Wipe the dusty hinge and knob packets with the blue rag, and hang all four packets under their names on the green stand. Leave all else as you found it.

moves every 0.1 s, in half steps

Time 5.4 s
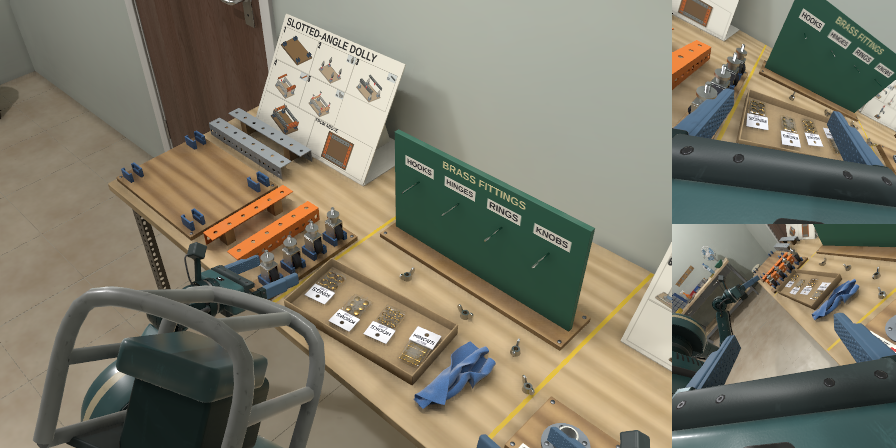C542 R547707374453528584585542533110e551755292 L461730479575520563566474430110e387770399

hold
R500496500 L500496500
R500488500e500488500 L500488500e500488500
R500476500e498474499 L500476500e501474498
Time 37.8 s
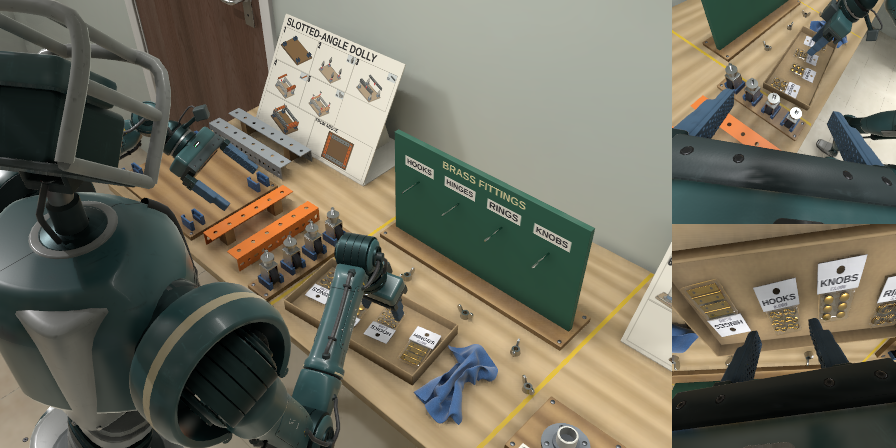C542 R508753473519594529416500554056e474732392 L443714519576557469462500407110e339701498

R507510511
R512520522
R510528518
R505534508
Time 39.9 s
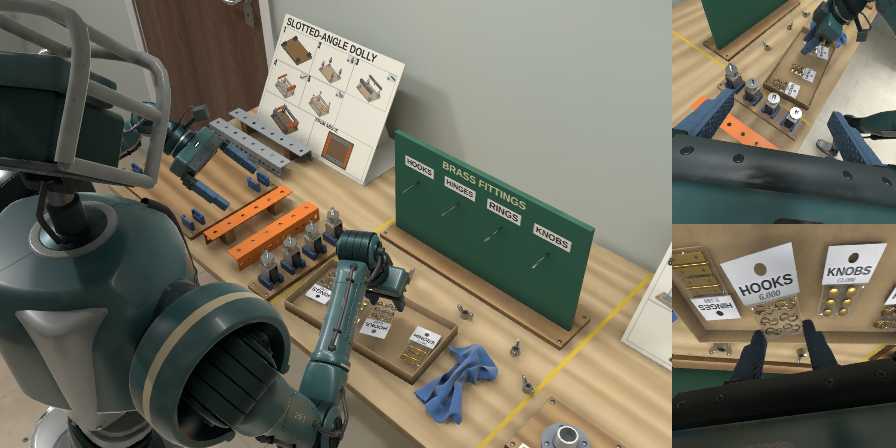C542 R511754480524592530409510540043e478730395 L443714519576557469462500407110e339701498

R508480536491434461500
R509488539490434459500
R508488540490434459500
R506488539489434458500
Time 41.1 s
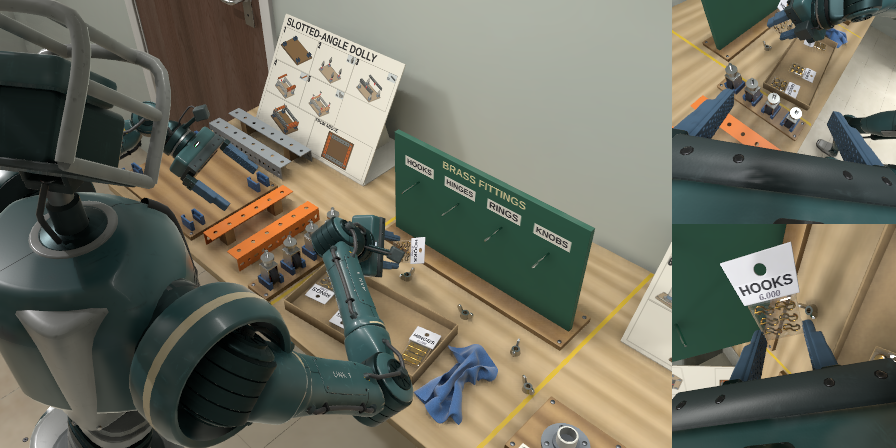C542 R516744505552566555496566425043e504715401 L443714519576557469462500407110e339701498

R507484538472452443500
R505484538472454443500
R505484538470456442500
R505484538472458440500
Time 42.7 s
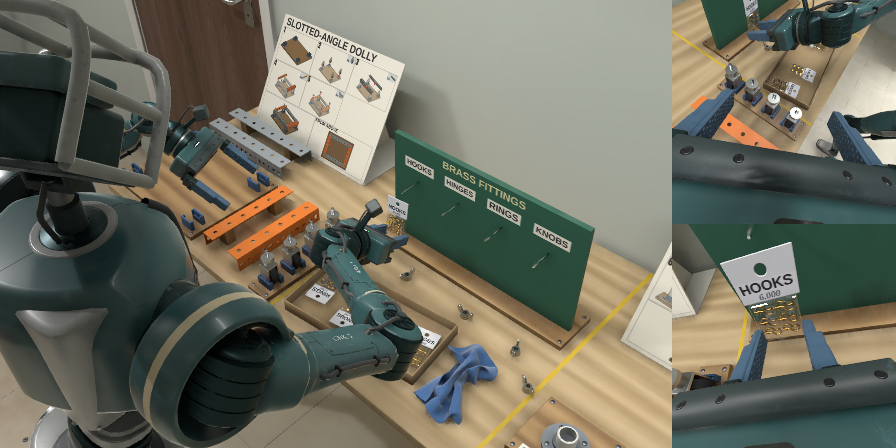C542 R517747518557547567575503434043e507704411 L443714519576557469462500407110e339701498

hold
hold
R507488504
R513476510
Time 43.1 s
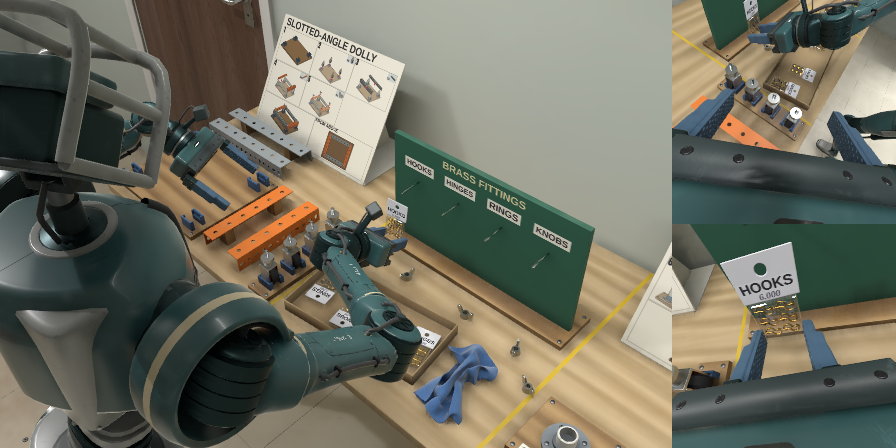C542 R517747518557548567575503434043e507704411 L443714519576557469462500407110e339701498

R513472513
R511476512
R507484507
hold
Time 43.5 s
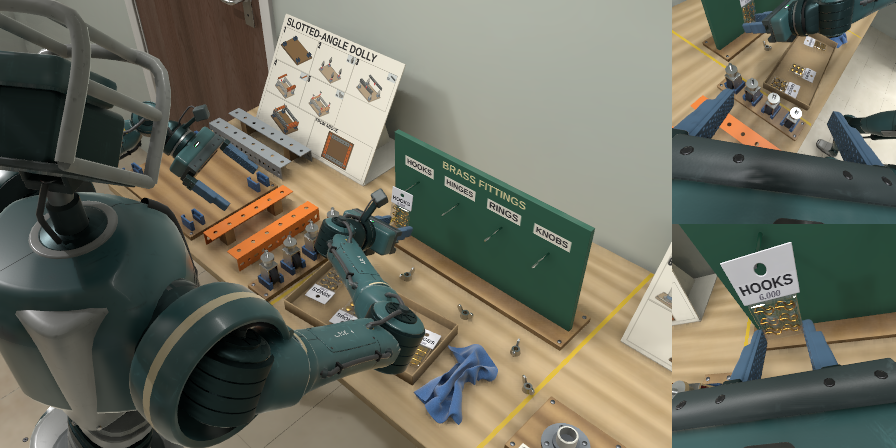C542 R519742520557548567575503434043e508702412 L443714519576557469462500407110e339701498

hold
hold
R497504505
R496506510
R501504510
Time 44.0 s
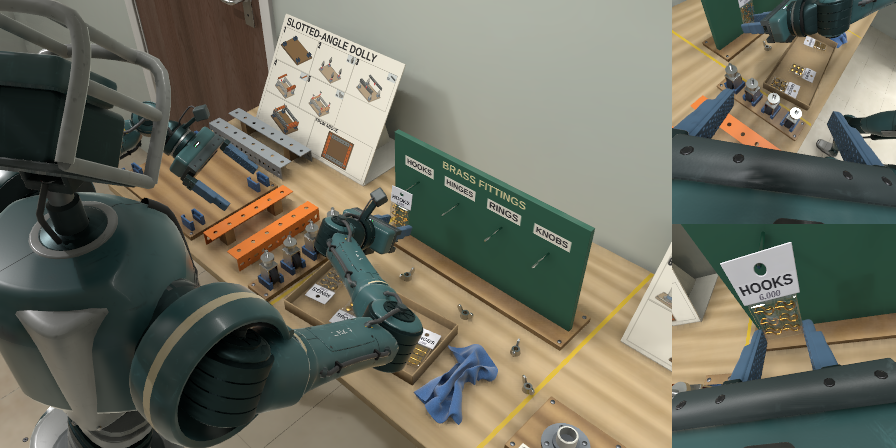C542 R519742521557548567575503434043e507702413 L443714519576557469462500407110e339701498

R510502511
R517500518
R523502524
R526502523
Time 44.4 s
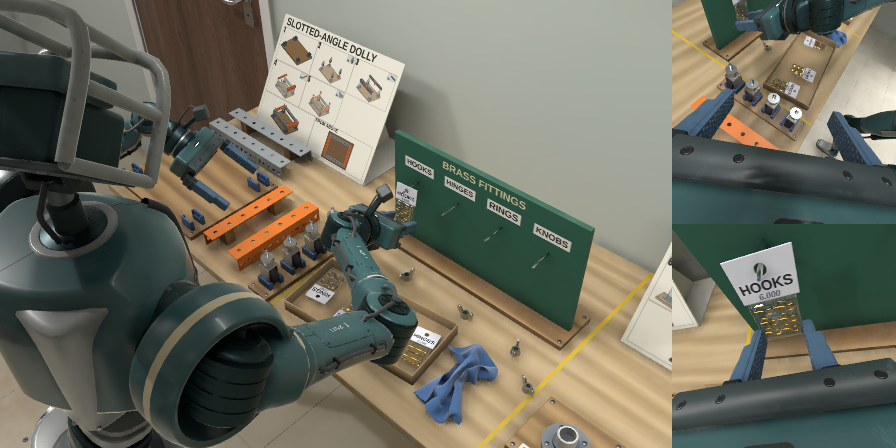C542 R522743525557548567575503434043e505700416 L443714519576557469462500407110e339701498

R522502521
R516502512
hold
hold
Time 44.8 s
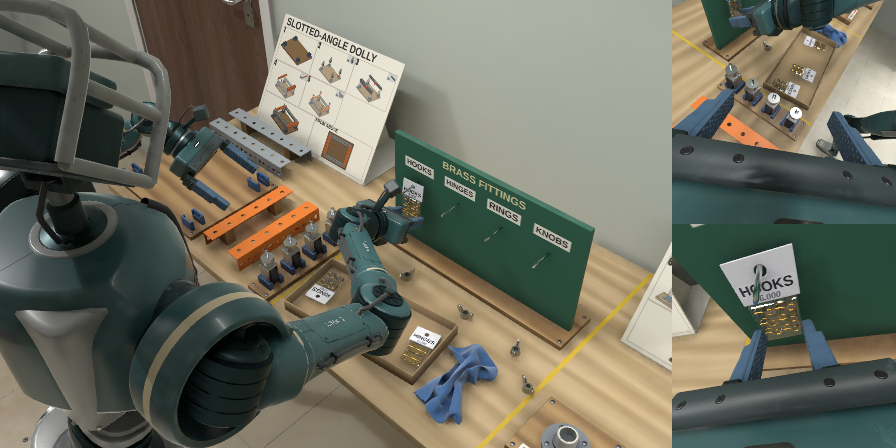C542 R525743528557547567575503434043e504699418 L443714519576557469462500407110e339701498

hold
R500502500500500500518
hold
hold
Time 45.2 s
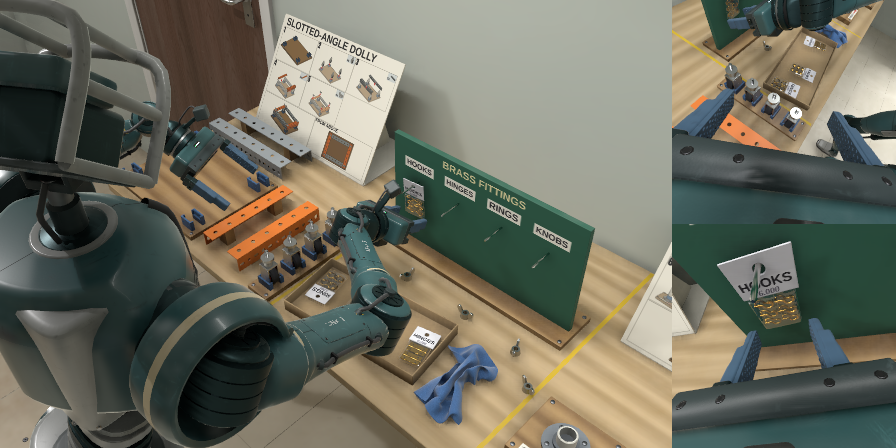C542 R525743528557548567575503434061e504699418 L443714519576557469462500407110e339701498

hold
R490498489
R473498471
R459502453504506509500
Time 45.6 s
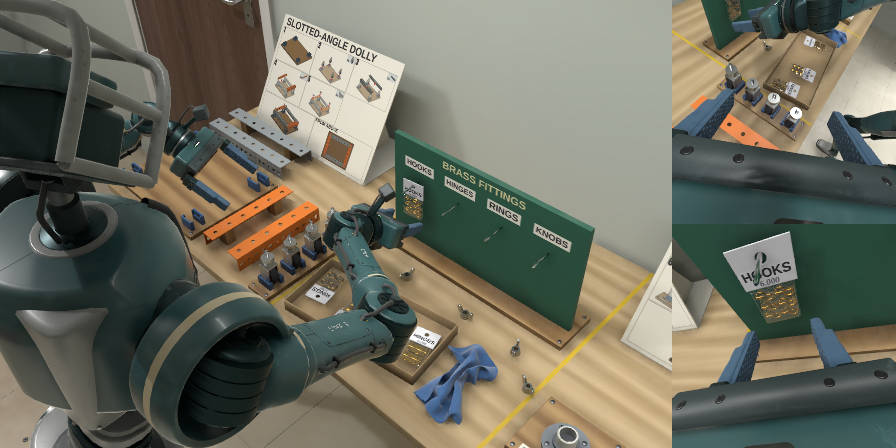C542 R522743524557548567575504434061e506700416 L443714519576557469462500407110e339701498

R451504439510520525500
R454508441518532542500
R468510454526540554500
R477510465527546559500
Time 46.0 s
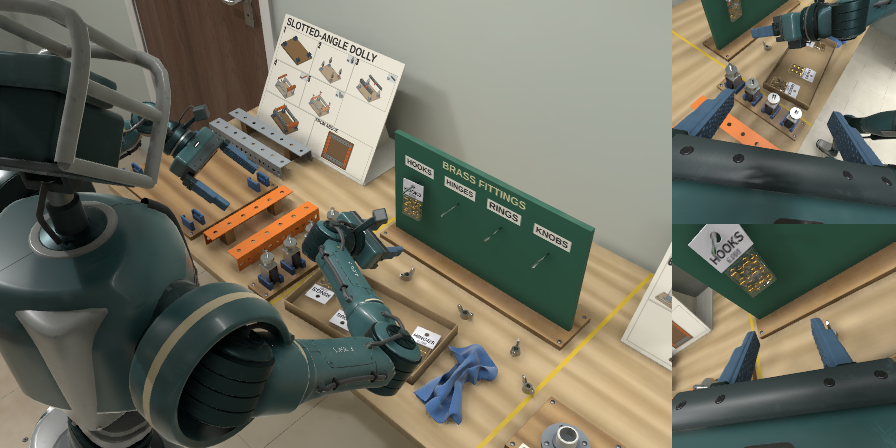C542 R513744512555557561550536421061e506708407 L443714519576557469462500407110e339701498

R480510468527548559500
R477510469528550557500
R478510467526552556500
R480510468524552555500
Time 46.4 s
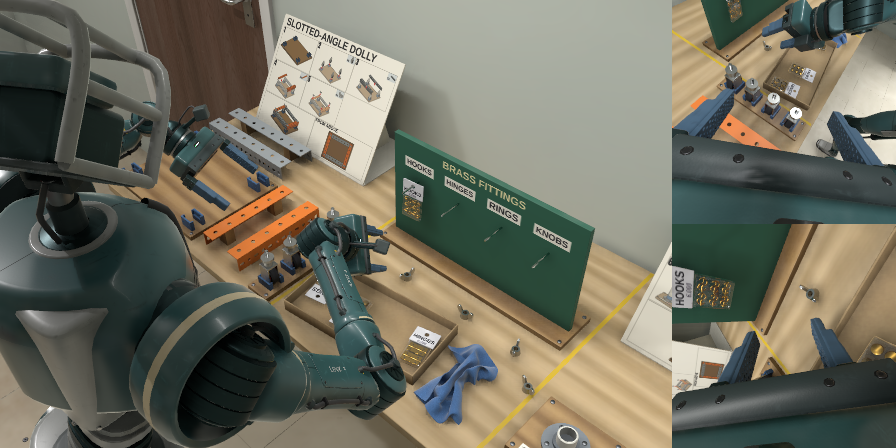C542 R508747505549568554497563423061e501716403 L443714519576557469462500407110e339701498

R480510468524554555500
R478510467522558551500e466528486
R478510467520560550500
R477510469519560549500
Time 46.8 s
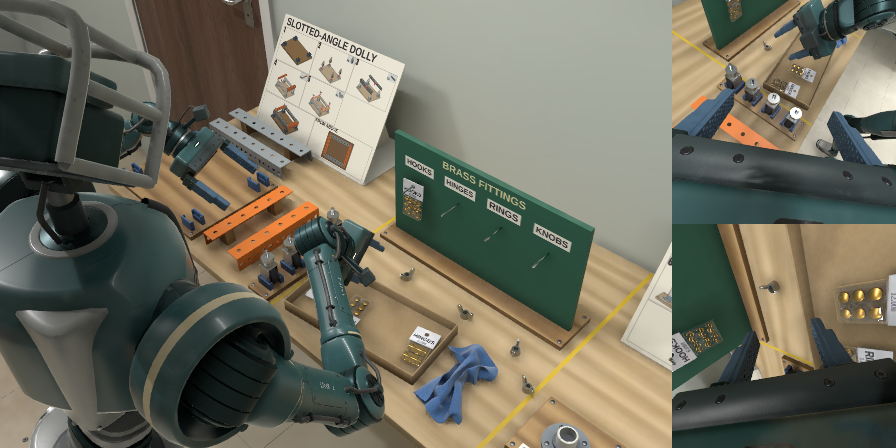C542 R503749499542578547442563447061e493722400 L443714519576557469462500407110e339701498

R478510467517562548500
R478510467516564546500
R480510468516566543500
R478510467512568541497
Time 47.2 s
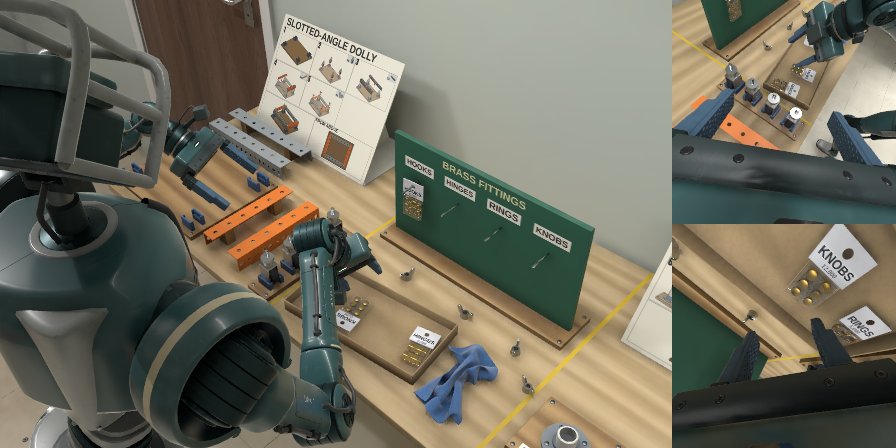C542 R499751492534586538409540491061e482727398 L443714519576557469462500407110e339701498

R478508467510568541500e455512500
R478508467510568541500e478508498
R478508467509570539500e493504493
R480508471508562533500e494504494
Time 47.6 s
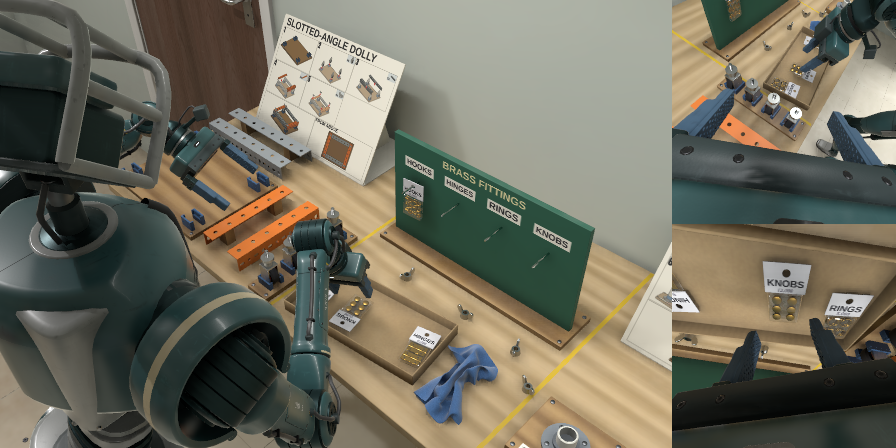C542 R494752485524592530409511541058e476729398 L443714519576557469462500407110e339702498

R485506479505548526500e500504493
R490504486503530518500e506502494
R496502495502514508500e507498497
hold
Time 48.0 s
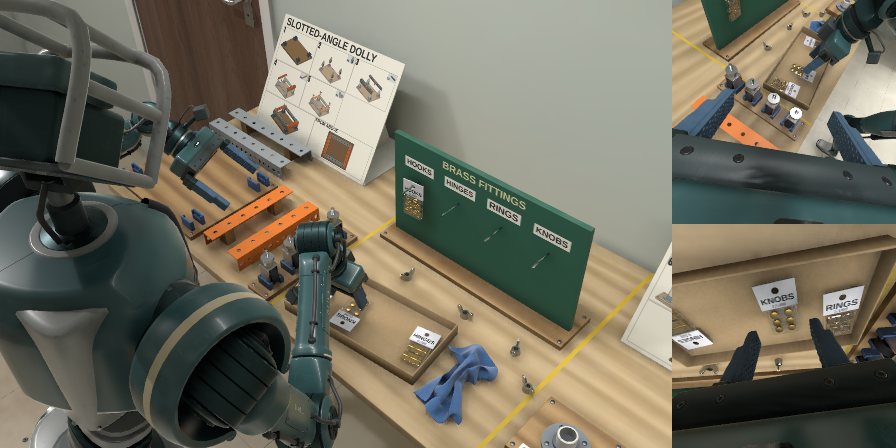C542 R492753482520594528419500558058e476730397 L443714519576557469462500407110e339701498

R500500500
hold
R506504506
R514516516500502500500
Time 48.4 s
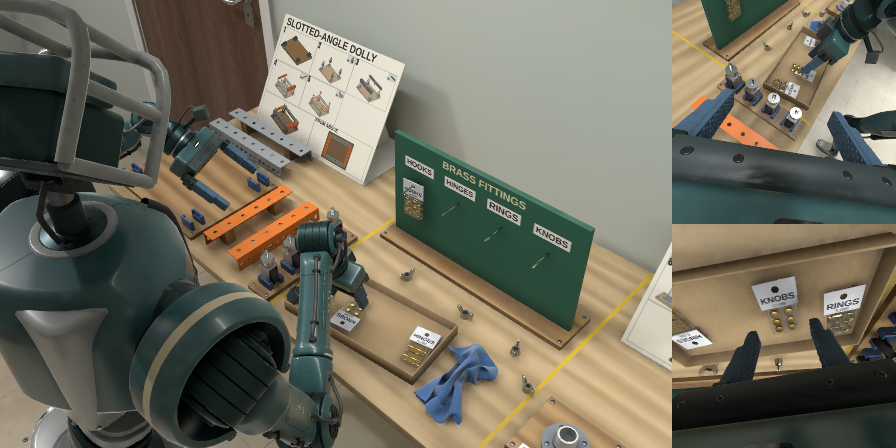C542 R493754483520594528418500558058e476730397 L443714519576557469462500407110e339701498

R513526517
R508532510
R503534502
R502536501
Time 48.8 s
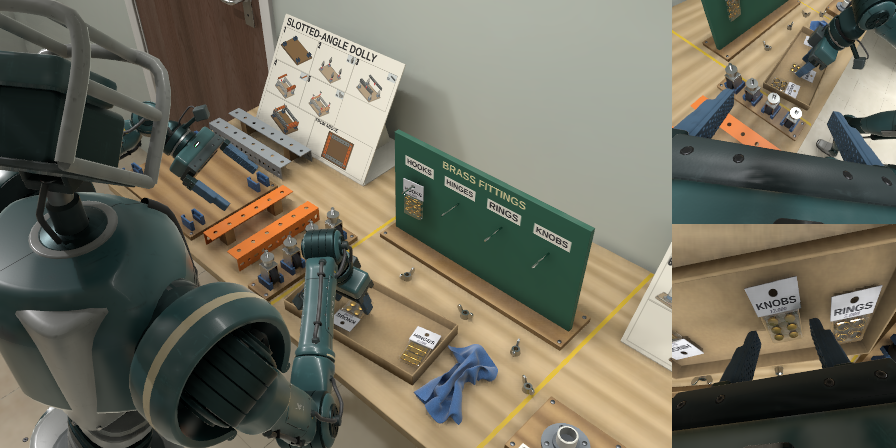C542 R494761485520594527419500559058e476729397 L443714519576557469462500407110e339701498

R500528500
R500518500
R500508500
hold
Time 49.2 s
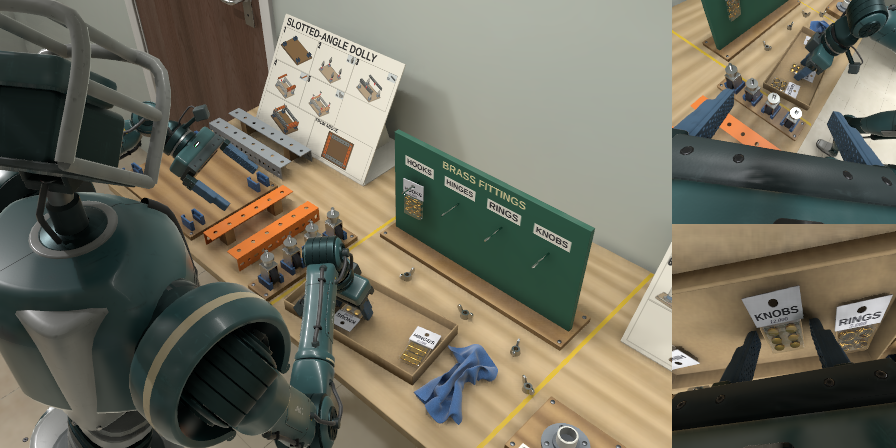C542 R494765485520594528419500559058e476730396 L443714519576557469462500407110e339701498

hold
R500500500500502500475
hold
hold
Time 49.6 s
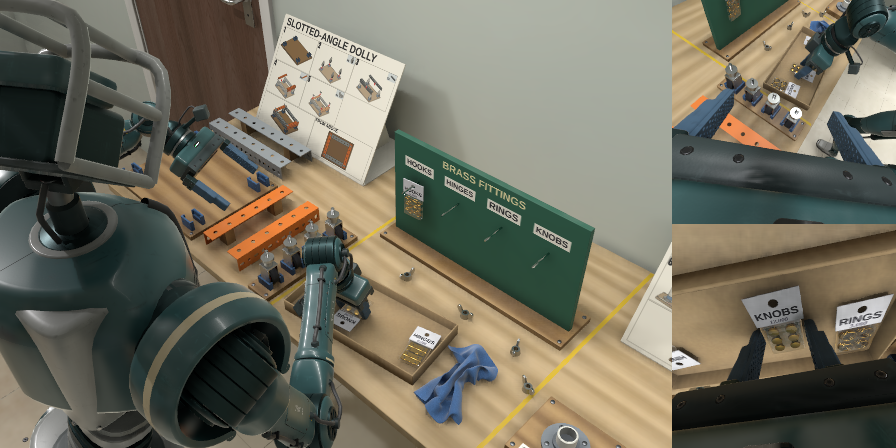C542 R495765485520594527419500559044e476730396 L443714519576557469462500407110e339701498

hold
hold
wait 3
R500474500
R503450499499496497500
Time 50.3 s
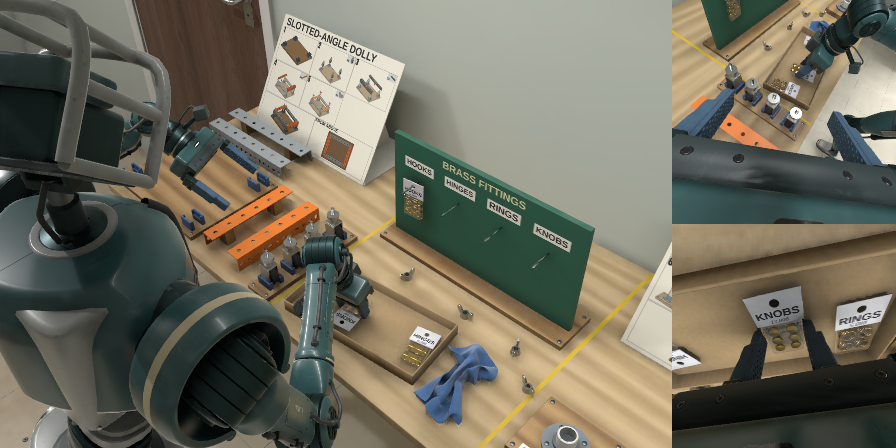C542 R494763485520594527419500559043e476730397 L443714519576557469462500407110e339701498

R522444495497476486500
R545454488493456474500
R563466483491444466500
R567480480489436460500
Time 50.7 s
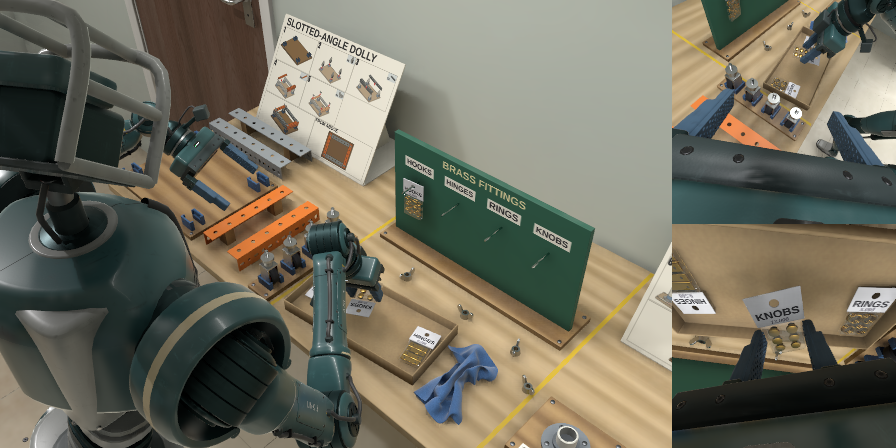C542 R503752483528591530408517534043e486728395 L443714519576557469462500407110e339701498

R567486480488434459500
R568486481486434458500
R568486481484436457500
R567486480483438456500
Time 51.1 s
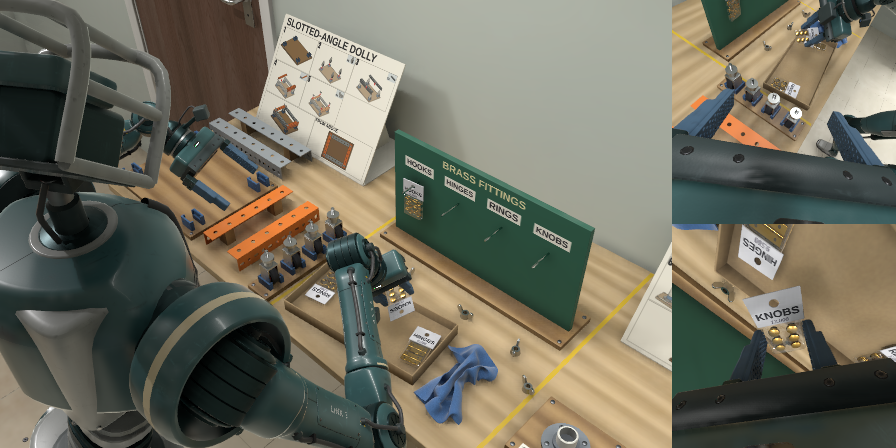C542 R517750478539584538413547485043e502724385 L443714519576557469462500407110e339701498

R567486480481438455500
R567486480480440452500
R568486481479442451500
R567486480475444449500
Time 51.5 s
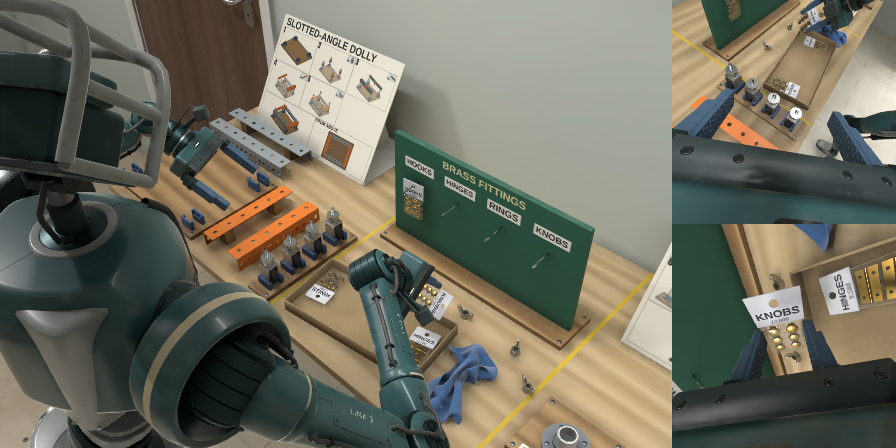C542 R532746474549574546451567444043e515715374 L443714519576557469462500407110e339701498

R568486479473446448500
R568486479472450447500
R567484480470452446500
R567484480468452445500
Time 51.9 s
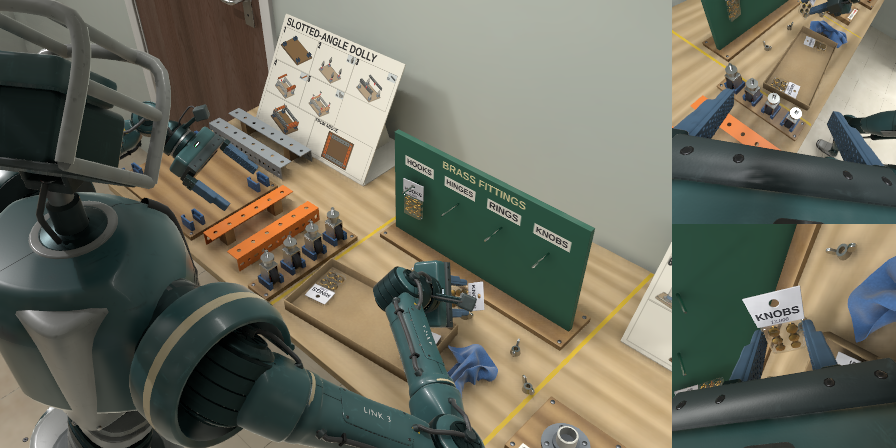C542 R547743469558563551504561421043e524706366 L443714519576557469462500407110e339701498

R568484479467456444500
R566484477467458444500
R564484481467458444500
R561486481467462444500
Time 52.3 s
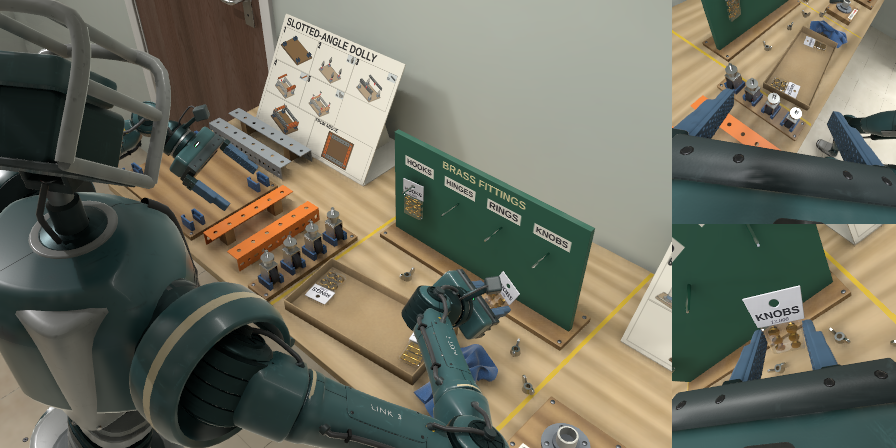C542 R561740465565550557551528418043e529697359 L443714519576557469462500407110e339701498

R550488484472470454500
R538492488481478467500
R520496494490488482500
R506498499
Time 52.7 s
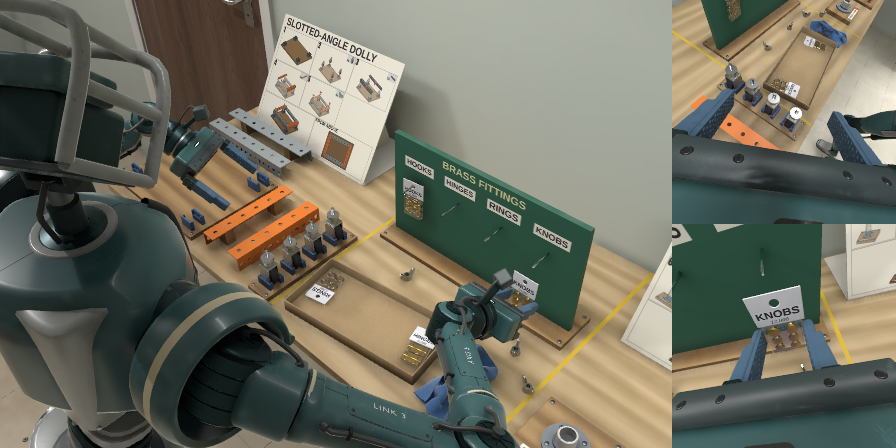C542 R569738462567542561568500426043e531693356 L443714519576557469462500407110e339701498

hold
hold
hold
R504490509
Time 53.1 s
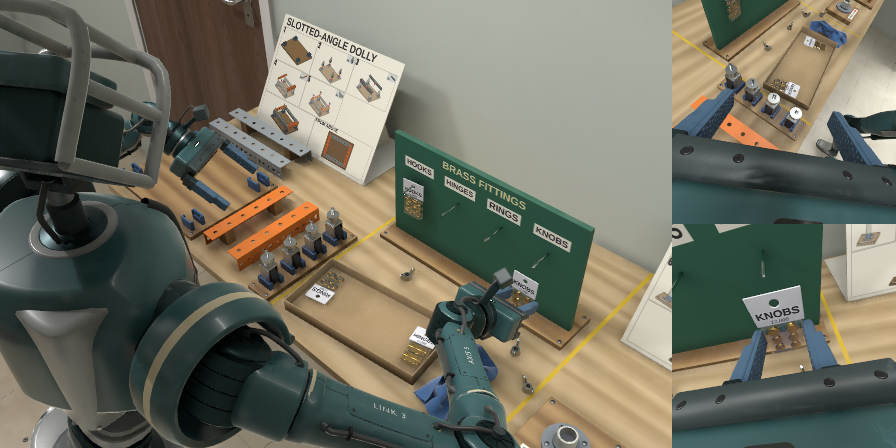C542 R569738462567542561568500426043e531693356 L443714519576557469462500407110e339701498

R510480518
R513480520
R513490517
R513496513
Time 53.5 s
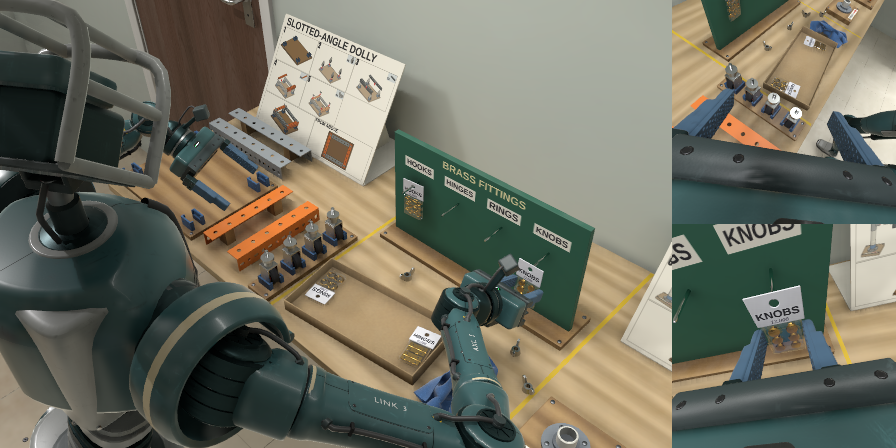C542 R572735467567542561568500426043e532692360 L443714519576557469462500407110e339701498

R513500513500498500500
R517500518
R524500522
R526502523
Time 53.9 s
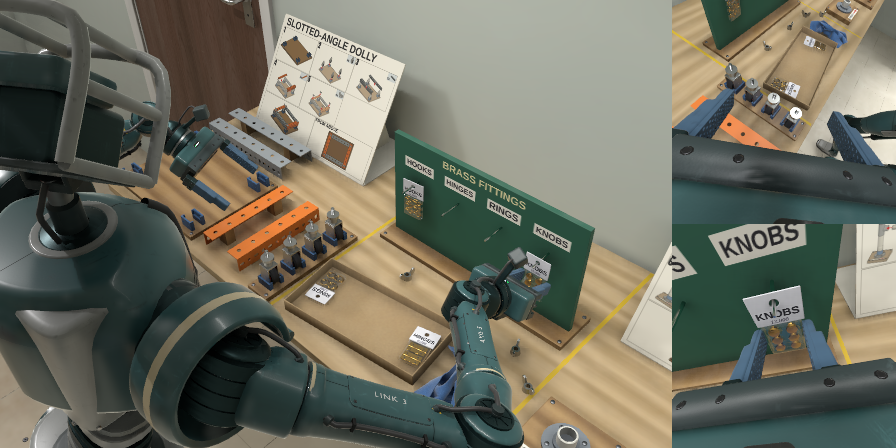C542 R577735471566542562568500427043e532692363 L443714519576557469462500407110e339701498

R522504521
R513500513
R504498505
hold
hold
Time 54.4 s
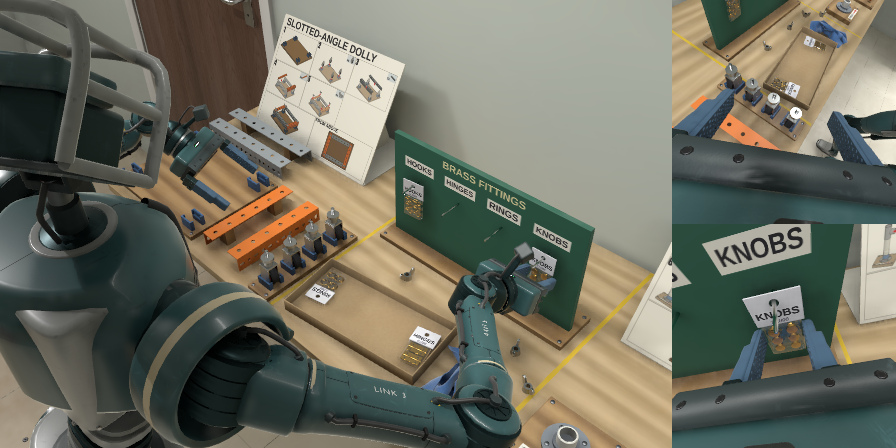C542 R579735473566542562568500427043e532692367 L443714519576557469462500407110e339701498

R500502500500500500518
hold
R500500500
hold
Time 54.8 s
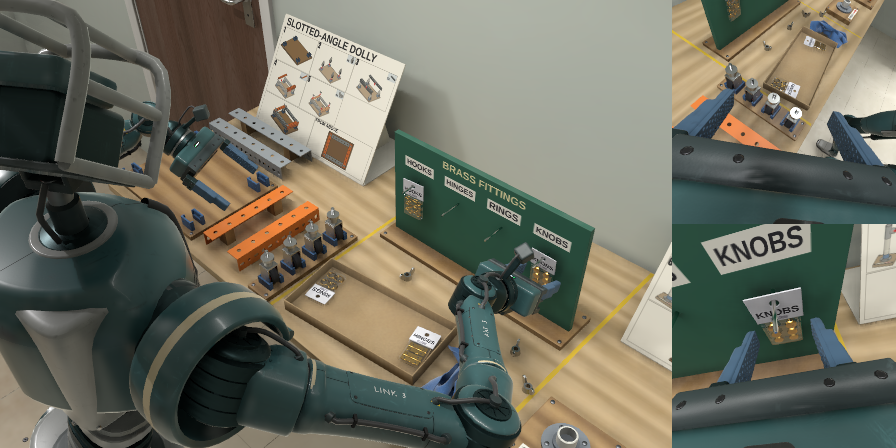C542 R579735473566542562568500427061e532692367 L443714519576557469462500407110e339701498

R492500490
R474500474
R449504461496500502500
R425510453490498508500
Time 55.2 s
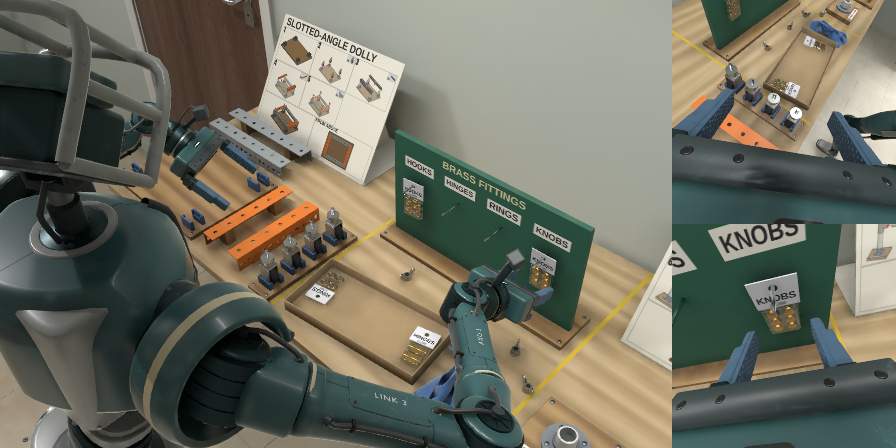C542 R573735468566543561568500427061e532692361 L443714519576557469462500407110e339701498

R405526460477494518500
R392540473464490527500
R385546485458486533497e511480524
R381550487456484536500
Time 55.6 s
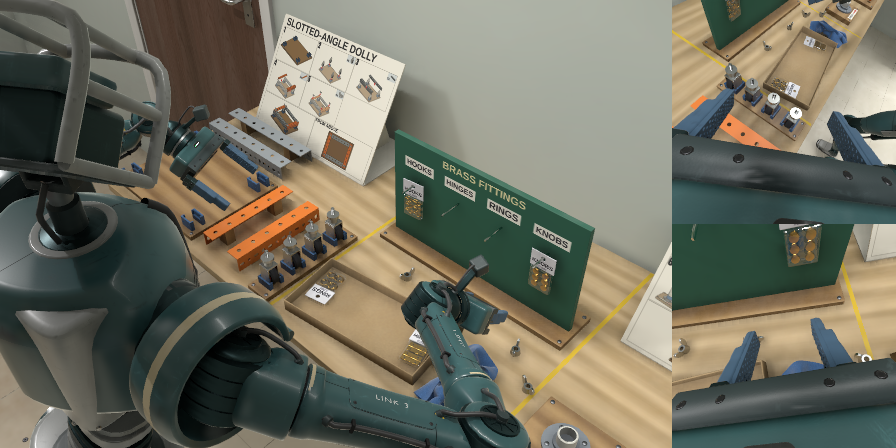C542 R551743462552567553573496432060e533689360 L443714519576557469462500407110e339702498

R384548486457484539494
R386544486460484538500
R400536487465486533500
R423526492474490524500
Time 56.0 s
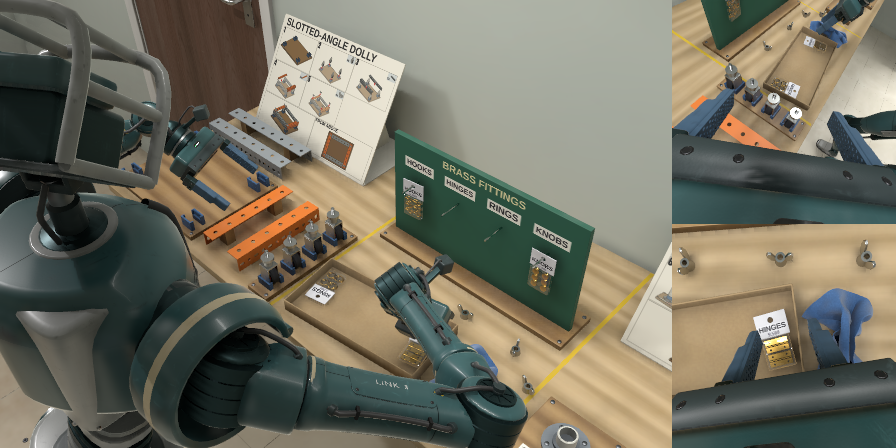C542 R527752458527590535581498442054e534688368 L443714519576557469462500407110e339702498

R454518495483494515500
R480508497493496507500
hold
hold
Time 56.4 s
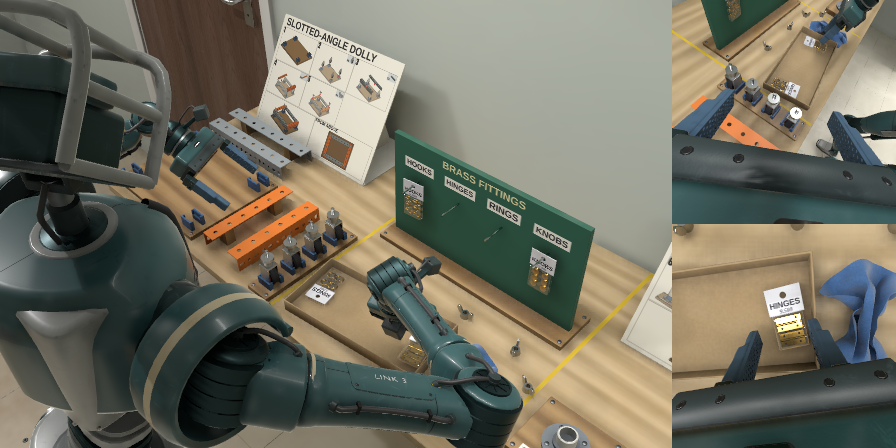C542 R521754458519594529583500445054e533689371 L443714519576557469462500407110e339702498

hold
hold
hold
R502500501
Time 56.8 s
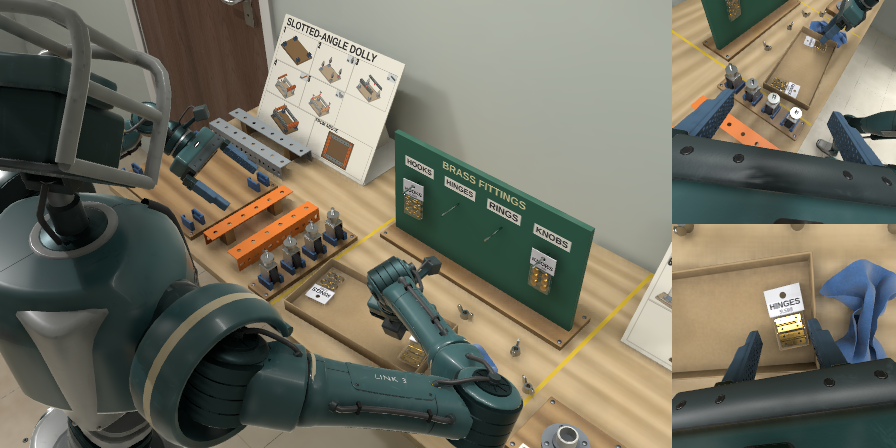C542 R521754458519594529583500445054e533689371 L443714519576557469462500407110e339702498

hold
R499500502
hold
hold
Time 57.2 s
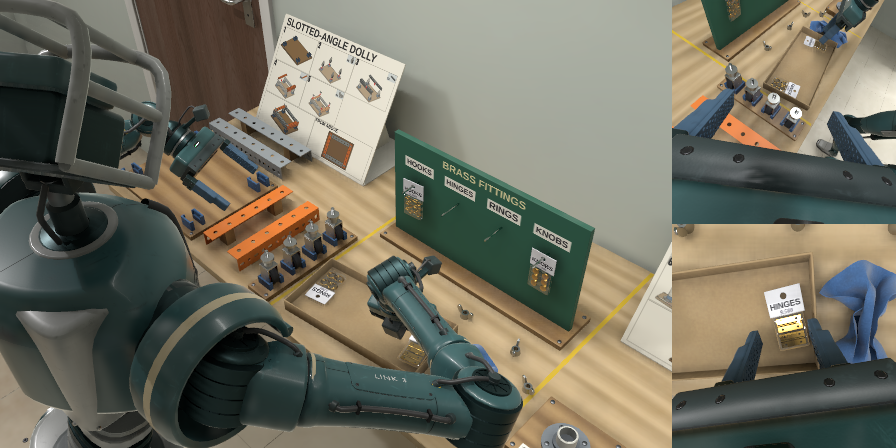C542 R521754458519594529583500445054e533689371 L443714519576557469462500407110e339702498

R503508499500500500483
R504514500500500500467
R504518500
R504516500500498500466
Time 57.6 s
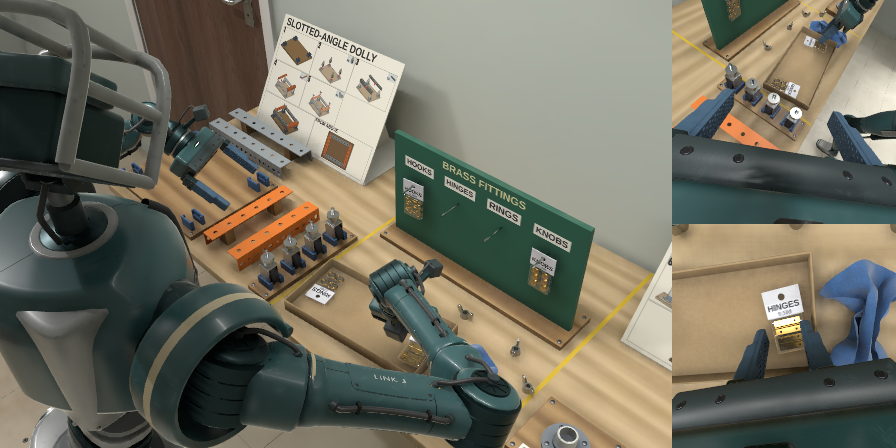C542 R522757458519594529583500445033e533690371 L443714519576557469462500407110e339702498

R504516500
R506518499500498500476
R503524499
R500528500
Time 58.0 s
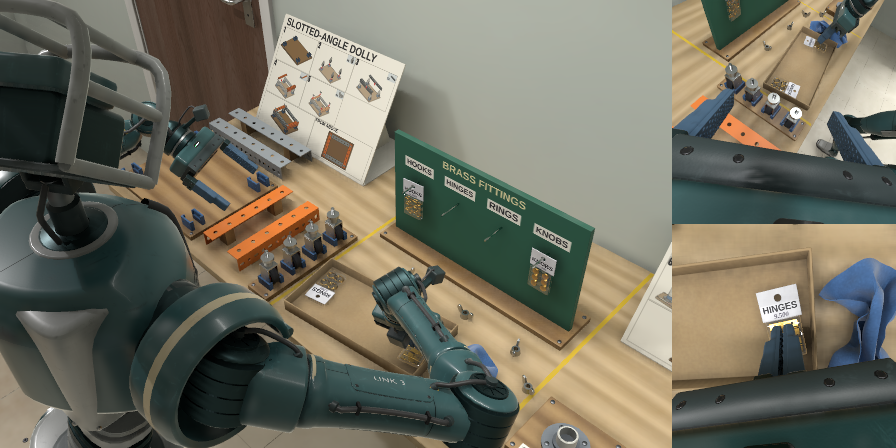C542 R523761458519594529584500446000e532691371 L443714519576557469462500407110e339702498

R500520500
R500508500
R494508501
R490508505
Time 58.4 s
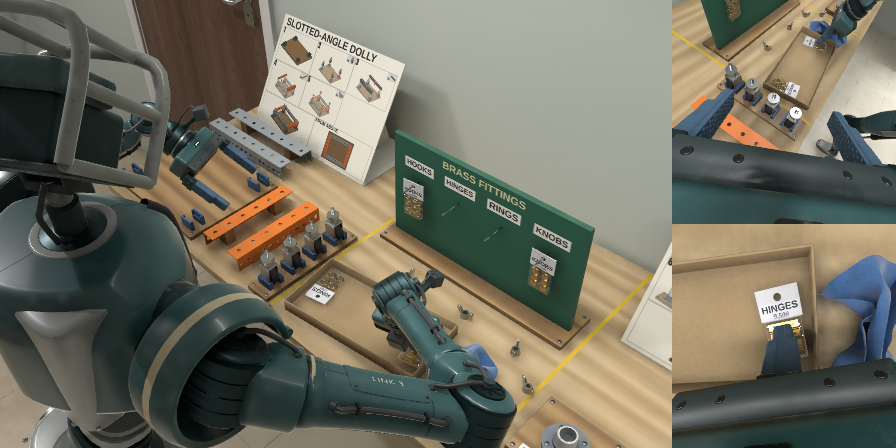C542 R523762458519594529584500446000e532692372 L443714519576557469462500407110e339702498

R485508509
R486506508499500502514
R489494503
R493482500499500502528
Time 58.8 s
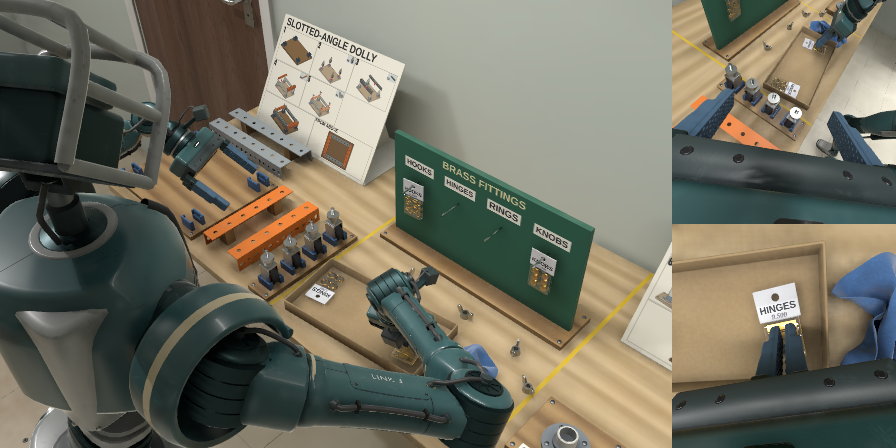C542 R520762460519594529584500446010e531693374 L443714519576557469462500407110e339702498

R499474502
R498476499500500500523
R498482496
R498484496500500500520
